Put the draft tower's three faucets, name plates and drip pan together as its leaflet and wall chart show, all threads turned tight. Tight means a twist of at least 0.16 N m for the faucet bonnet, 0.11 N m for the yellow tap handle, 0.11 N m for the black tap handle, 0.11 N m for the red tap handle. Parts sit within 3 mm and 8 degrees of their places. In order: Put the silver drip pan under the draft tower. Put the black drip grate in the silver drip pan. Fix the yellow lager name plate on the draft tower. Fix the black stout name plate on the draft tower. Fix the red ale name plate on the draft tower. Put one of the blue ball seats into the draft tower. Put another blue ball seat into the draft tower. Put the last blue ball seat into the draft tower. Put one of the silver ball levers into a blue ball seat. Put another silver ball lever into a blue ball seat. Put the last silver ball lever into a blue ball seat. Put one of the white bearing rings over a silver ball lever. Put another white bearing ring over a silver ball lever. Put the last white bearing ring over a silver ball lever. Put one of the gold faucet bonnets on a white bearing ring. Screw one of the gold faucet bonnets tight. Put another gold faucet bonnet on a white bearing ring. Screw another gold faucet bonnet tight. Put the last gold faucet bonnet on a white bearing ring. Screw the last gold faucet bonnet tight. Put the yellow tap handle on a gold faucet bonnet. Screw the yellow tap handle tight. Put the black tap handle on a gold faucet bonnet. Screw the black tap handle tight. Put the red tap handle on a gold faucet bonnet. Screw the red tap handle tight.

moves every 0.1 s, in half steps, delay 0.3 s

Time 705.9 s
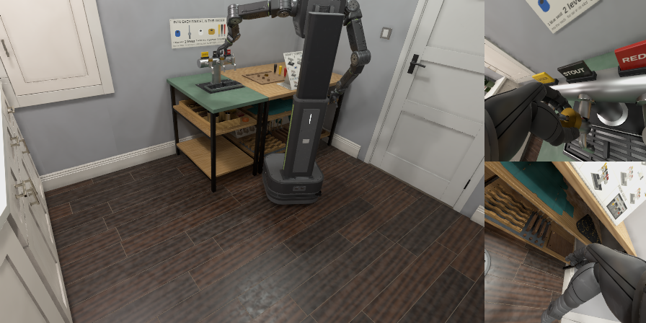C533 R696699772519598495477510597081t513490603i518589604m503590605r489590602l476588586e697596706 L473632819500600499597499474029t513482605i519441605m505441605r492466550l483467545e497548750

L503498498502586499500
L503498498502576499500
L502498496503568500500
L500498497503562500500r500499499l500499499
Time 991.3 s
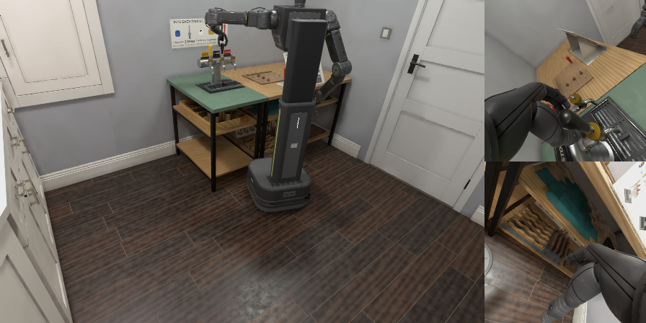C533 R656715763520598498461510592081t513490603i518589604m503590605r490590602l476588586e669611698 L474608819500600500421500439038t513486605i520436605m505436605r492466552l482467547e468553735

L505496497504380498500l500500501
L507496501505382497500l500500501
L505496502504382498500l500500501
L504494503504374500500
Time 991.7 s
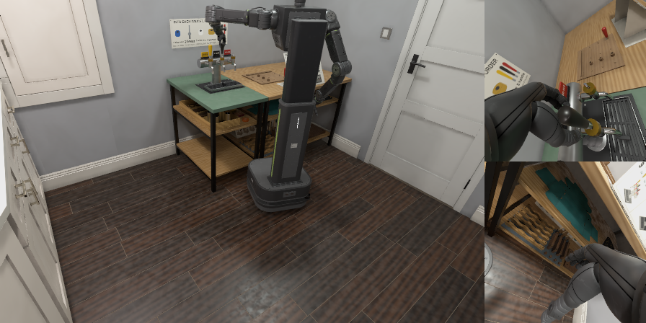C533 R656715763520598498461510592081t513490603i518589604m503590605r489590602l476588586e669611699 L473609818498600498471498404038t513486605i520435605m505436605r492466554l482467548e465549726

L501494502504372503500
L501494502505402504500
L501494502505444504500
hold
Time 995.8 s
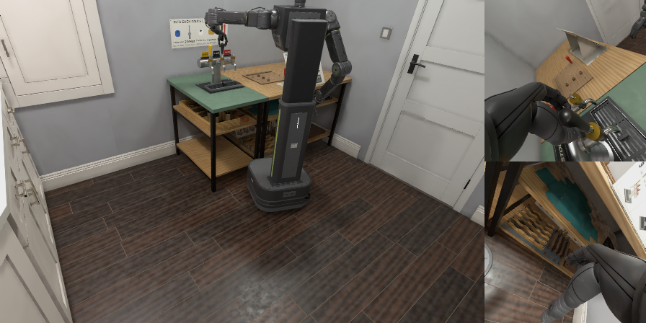C533 R656715763520598498461510592081t513490603i518589604m503590605r490590602l476588586e669611699 L474609818500600500421500439035t514484605i520437605m505437606r492467551l482467546e468553735

L502498499501496502500r500500502
L502498499501458502500
L499498498499414503500l500500501
Re500500500 L501498497500386500500e479470432
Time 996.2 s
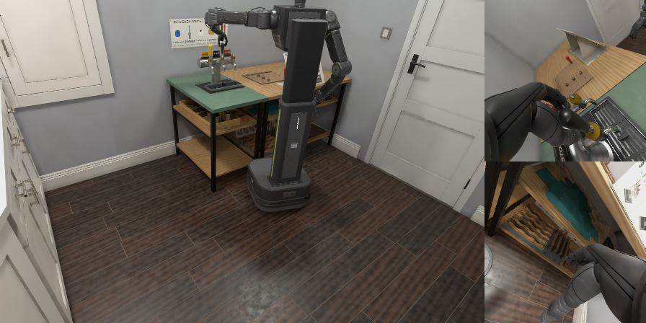C533 R656715763520598498461510592081t513490603i518589604m503590605r489590602l476588586e669611699 L474609818500600500421500439037t513486605i520436605m505436605r491466554l482468548e468553735

L503496496502378499500
L505496497504380498500
L506496499504380500500
L505496502504376500500
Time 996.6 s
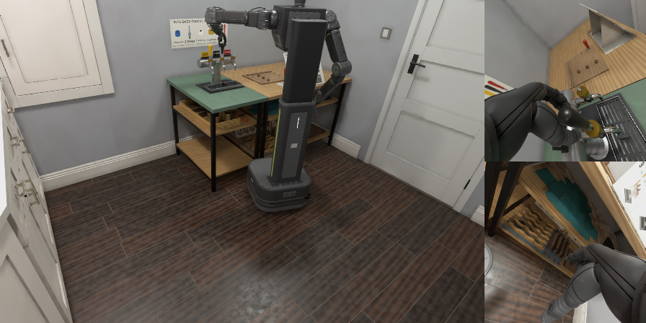C533 R656715763520598498461510592081t513490603i518589604m503590605r489590602l476588586e669611699 L473609818498600498449498414037t513486605i520436605m505436605r492466555l482468550e465550728

L504494503505370502500
L502494504505376502500e515494553
L502494504504414503500
L501496502502454504500
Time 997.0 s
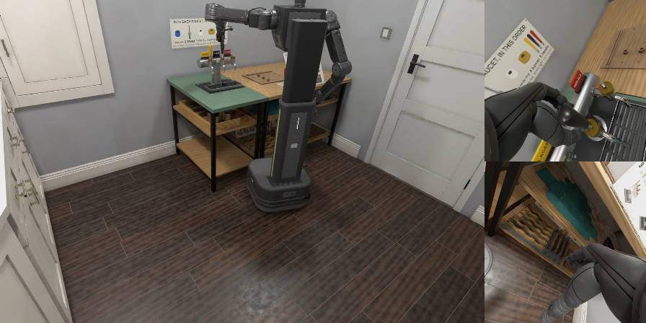C533 R656715763520598498461510592081t513490603i518589604m503590605r489590602l476588586e669611699 L473609818501600498527498404037t513486605i520436605m505436605r492466555l482468550e465546725

hold
hold
hold
L504498498t499498500i500501500m500501500
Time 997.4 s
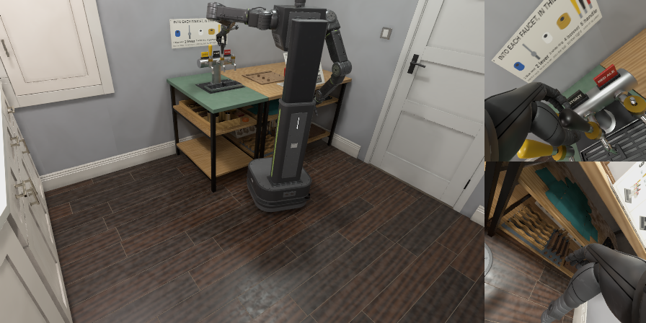C533 R657715763520598498461510592081t513490603i518589604m503590605r489590602l476588586e669611699 L473609819500600500568500426037t513486605i520436605m505436605r492466555l482468550e466545731

L506498499t499494500i500505500m500504500
hold
Lt500495500i500505500m500504500
L504498498t500495500i500505500m500504500
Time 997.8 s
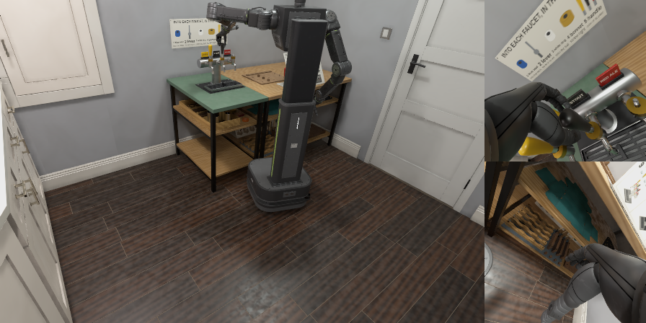C533 R656715763520598498461510592081t513490603i518589604m503590605r489590602l476588586e669611699 L473609818500600500568500427037t513485605i520436605m505436605r492466555l482468550e466545731

L504498498500508500500t500495500i500505500m500504500
L502498499500548500500t500500499i500501500m500504501
L501500497500590500500t500498499i500502499m500500501
L500500496500616500500t501489497i499506498m500503498r500500499l500499500e488498452
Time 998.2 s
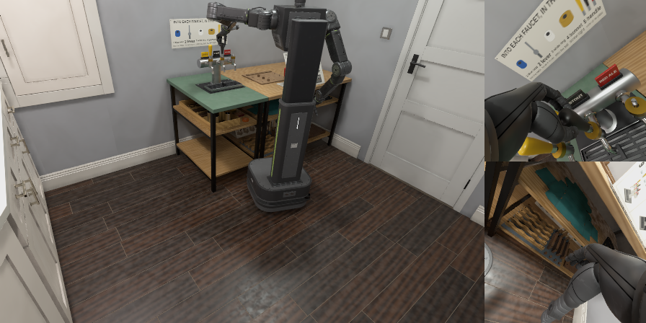C533 R656715763520598498461510592081t513490603i518589604m503590605r489590602l476588586e669611699 L474609819500600500568500427025t512479605i520442606m505442605r492466555l482468550e466545731

L499498494502622499500t501480495i499510498m500507497r500500498l500499498
L496496497502620499500t502475492i498513497m500510496r500500497l501500498
L497496499504618498500t501477492l501500498
L498496501504620498500i498514496r500500498l501500498
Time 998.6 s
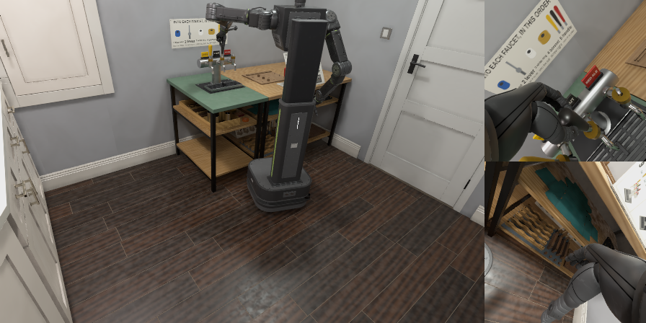C533 R656715763520598498461510592081t513490603i518589604m503590605r489590602l476588586e669611699 L474609818500600498525498403023t513479604i520443605m505443605r492466555l482467550e465545725

L501496502504628498500m499510496r500500498
L504496503505624497500r500500498l500500498
L505496502504588495500
Lr500500498l500500498
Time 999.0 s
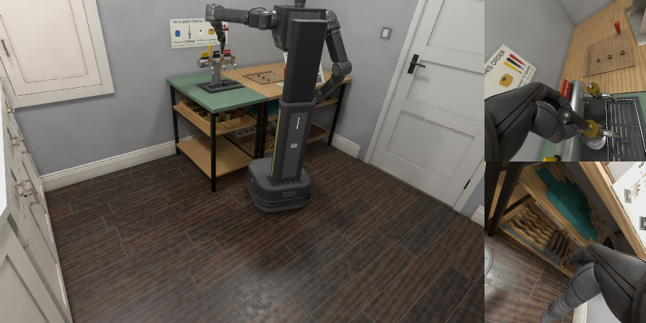C533 R656715763520598498461510592081t513490603i518589604m503590605r489590602l476588586e669611698 L473609818499600498458498409022t513477604i520443606m505443605r492466552l483467547e465549728

hold
L505496497500504500500
Lt502479493r499499498l500499499
Lt501484495i498511497m501508497
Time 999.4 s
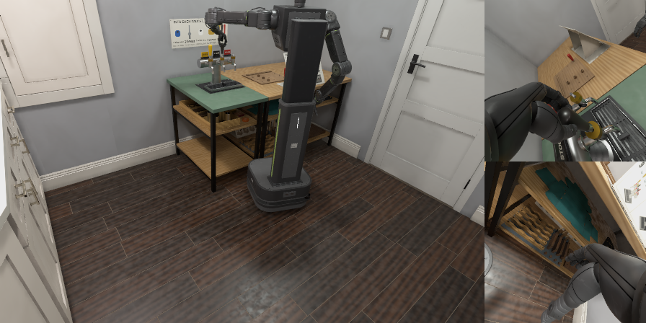C533 R656715763520598498461510592081t513490603i518589604m503590605r489590602l476588586e669611698 L473609819500600500422500438021t513477604i520443606m504443605r492467550l482467545e468552735

Lt500487496i499510497m501506497r500499499
L504496498t500494499i499504499m500503499
Lt500499500i500499500m499500500r500501501l500501501
Lt501500500m499499500r500501501
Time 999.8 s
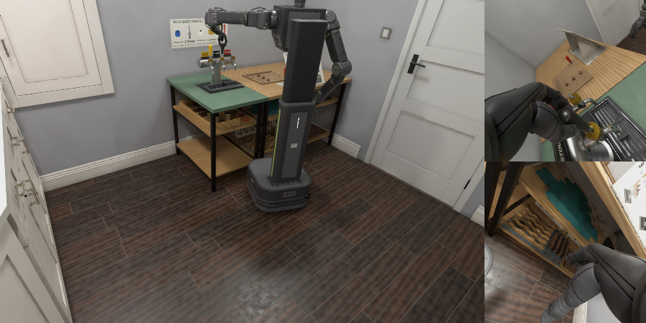C533 R656715763520598498461510592081t513490603i518589604m503590605r489590602l476588586e669611698 L474609818500600500420500439021t513477604i520443606m505443605r492466548l482466544e468552735

Lt500501500i500498500m500498500
Lt500501500i500498500m500498500
Lt500503500i500496500m500496500
Lt500506500i500494500m500494500r500500502l500500501
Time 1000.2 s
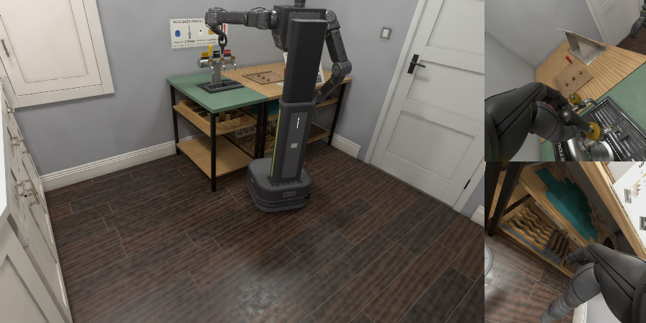C533 R656715763520598498461510592081t513490603i518589604m503590605r489590602l476588586e669611698 L474609818500600500421500439025t512479605i520441606m504442605r492466549l482467544e468552735

Li500496500m501496500r500499504l501501502
Ll500500504
Lr500500503l500500503
Li499501499l500500502
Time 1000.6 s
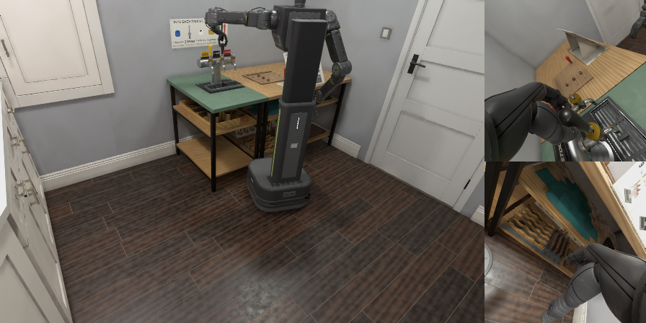C533 R656715763520598498461510592081t513490603i518589604m503590605r489590602l476588586e669611698 L474609818500600500421500439032t513482605i520437606m504437605r492467549l482467545e468552735

L502498499500498500500r500500502l500500501
L501498497500466500500l500500502e489488474
L499498498499422503500r500500502
L500498496499390503500
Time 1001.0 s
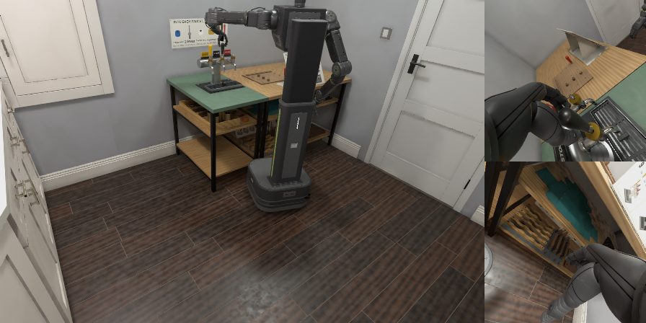C533 R656715763520598498461510592081t513490603i518589604m503590605r490590602l476588586e669611698 L474609818500600500421500439037t512485605i520436605m505436605r492466554l482467548e468552735

L503496496503380501500
L505496497504380498500e491468462
L507498501504382498500
L505498502504382498500e500490500
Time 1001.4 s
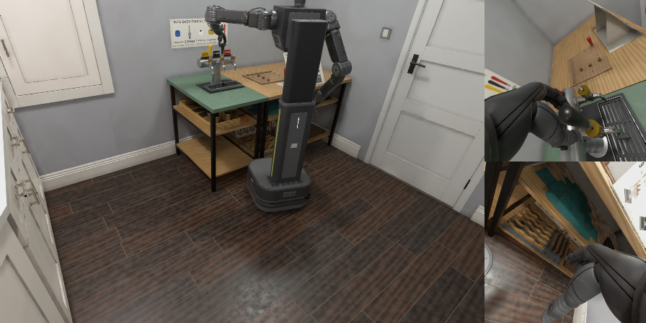C533 R656715763520598498461510592081t513490603i518589604m503590605r489590602l476588586e669612698 L473609818498600498454498411037t513485605i519436605m505436605r492466556l482467550e465549729

L504496503504374500500
L502494504504372503500
L501494502505402504500
L501494502503444505500
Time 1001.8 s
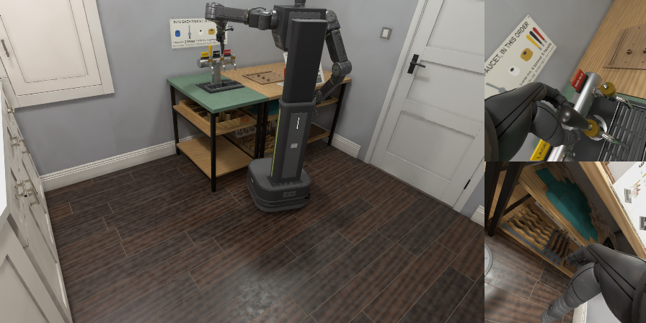C533 R657715763520598498461510592081t513490603i518589604m503590605r490590602l476588586e669611699 L474609818501600498522498402037t513485605i519436605m505436605r492466556l482467550e464545724

hold
hold
L501498497500498500500
L501498497
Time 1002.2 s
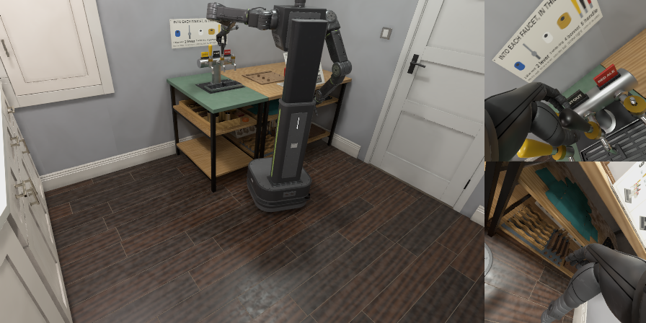C533 R657715763520598498461510592081t513490603i518589604m503590605r489590602l476588586e669611699 L474609819500600500568500426037t513485605i519436605m505436605r492466556l482467550e466546731

hold
L504498498t500494500i500504500m500505500
L506498499
L509498500i500504500m500505500
Lt500495500i500504500m500505500
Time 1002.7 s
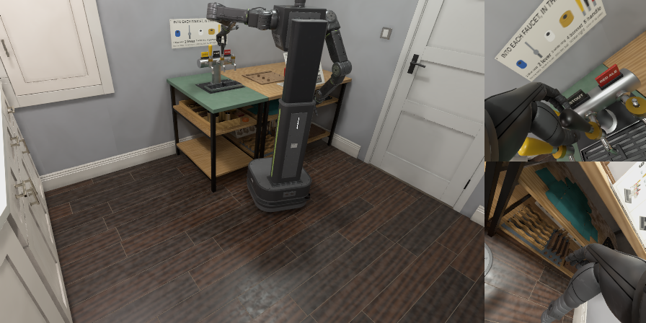C533 R656715763520598498461510592081t513490603i518589604m503590605r489590602l476588586e669611699 L473609819500600500568500427037t513485605i519436605m505436605r492466556l482467550e466546731

Lt500495500i500504500m500505500
Lt500500499i500502500m500505500
L501500497500522500500t500495499m500502499
L501500497500564500500t501486496i500505499m500505498r500500498l501500498
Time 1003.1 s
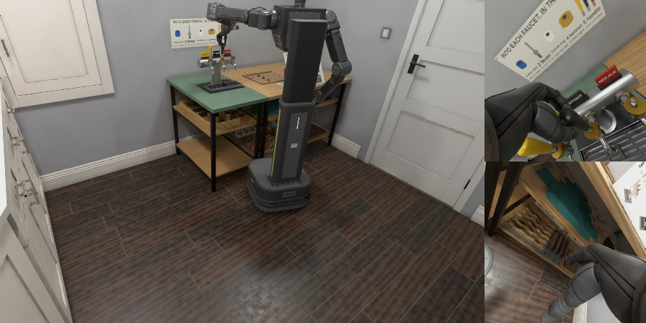C533 R656715763520598498461510592081t513490603i518589604m503590605r489590602l476588586e669611699 L474609819500600500568500427026t513480605i520441605m505442605r492466556l482467550e466546731

L500500496498602501500t502478494i499508498m500507497e487496450
L499500494500620500500t501483495i499507498r500500497
L497498495502622499500t501482494i499509497m500509496l501500498
L496498497502620499500t501481493i499510497m500510496r500500498
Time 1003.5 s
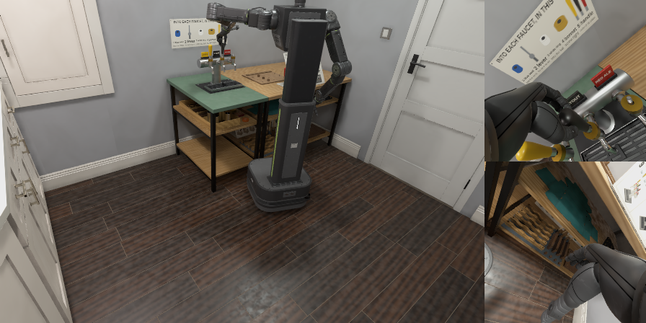C533 R657715763520598498461510592081t513490603i518589604m503590605r489590602l476588586e669611699 L474609819500600500558500419023t513478604i520442605m505443605r492466555l482467550e466546729

L496498502502618499500t501480493i499511497r500500498l500500498
L499498503504624498500r500500498l500500498
L501498502503632496500r500500498l500500498
L504496500504610495500
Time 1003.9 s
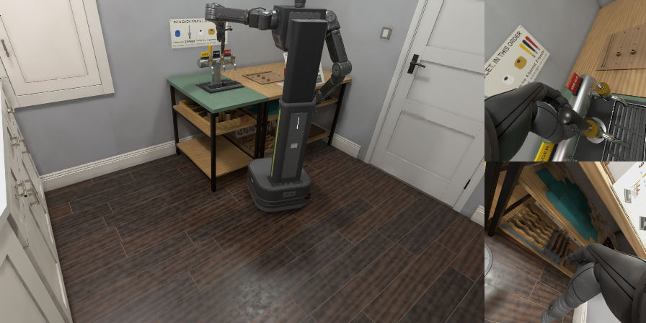C533 R656715763520598498461510592081t513490603i518589604m503590605r489590602l476588586e669611698 L474609818499600498493498400021t513477604i520442605m505444605r492466552l483467547e464546724

L507496501504570495500r500500498l500499498
hold
hold
Lm499510496r499499499l500499499
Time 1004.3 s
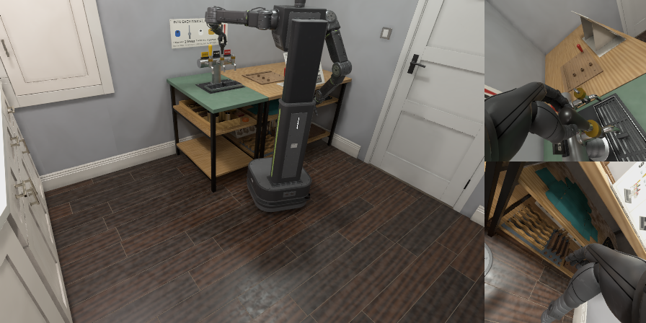C533 R656715763520598498461510592081t513490603i518589604m503590605r489590602l476588586e669611698 L473609818499600499429499429021t513477604i521442605m506444605r492467550l483467545e467551733

hold
hold
hold
Lr500499499l500499500
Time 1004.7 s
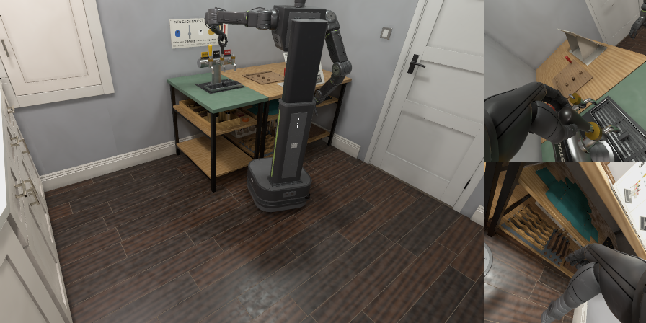C533 R656715763520598498461510592081t513490603i518589604m503590605r489590602l476588586e669611698 L474609818500600500420500440021t513477604i521442605m506443605r492466548l482466543e468552735

L502496499
hold
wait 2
Lt501486496i498508498m500507497r500499500
Lt500496499i500502499m500502499r500499500
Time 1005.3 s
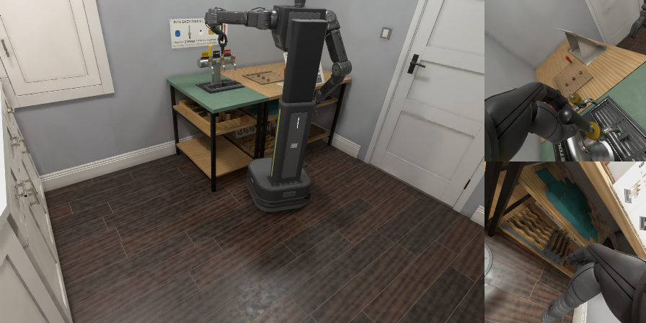C533 R656715763520598498461510592081t513490603i518589604m503590605r489590602l476588586e669611698 L474609819500600500420500439021t513477604i520442605m505443605r492465547l482465543e468552735

Lt500501500i500499500m500499500r500501500
Lt500501500i500499500m500499500r500501500
Lt500501500i500498500m500498500
Lt500502500i500498500m500498500
Lt500507500i500495500m500495500r500500501l500500501
Lr500501503l500502502
Li500498500l501502505
Lr500501505l500501503
